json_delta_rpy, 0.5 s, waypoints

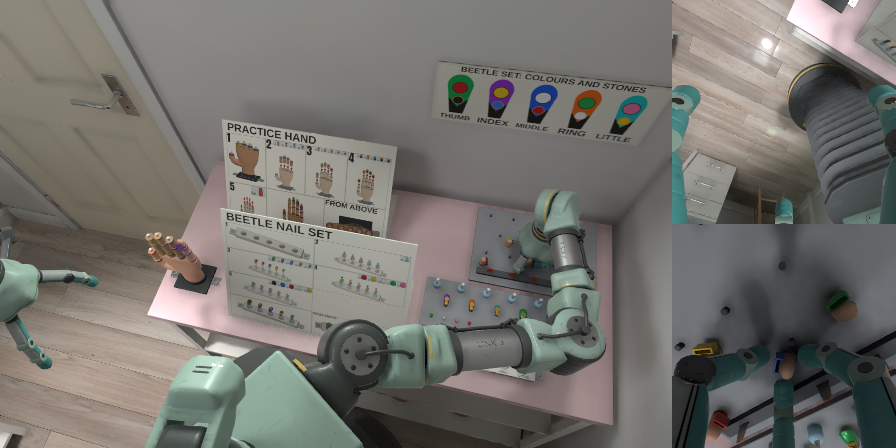R -6 -727 28, 0 0 -100, -84 54 0, 28, tips 0 -22 146, 19 11 147, -19 11 146. L 441 99 398, 0 0 -100, 0 -100 0, 142, tips 0 82 147, 71 -41 147, -71 -41 147. Base. Camera -131 -108 1149, 41 -28 -87, -68 -73 -8

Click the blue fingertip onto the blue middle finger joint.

{"right": {"position": {"x": 0.2, "y": 1.3, "z": 0.4}, "grip": 0.14, "thumb": {"thumb_x": 0.0, "thumb_y": 4.0, "thumb_z": 0.0}, "index": {"index_x": -4.0, "index_y": -2.0, "index_z": 0.0}, "middle": {"middle_x": 4.0, "middle_y": -2.0, "middle_z": 0.0}}, "left": {"position": {"x": 0.0, "y": 0.0, "z": -0.1}}, "base": {"forward": -0.1, "left": 0.0, "turn_left": 0.0}}
